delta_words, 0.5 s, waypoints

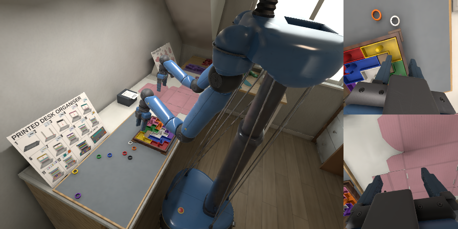R 9 729 1283, 0 100 0, 40 0 92, 94. L -99 781 856, -13 99 -11, -66 0 75, 42. Base. Camera 869, 8 61 79, 99 -12 0

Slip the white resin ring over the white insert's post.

R up 1 L left 46 down 12 near 80 tipaway 8 ccw 24 tipright 6 B500501500
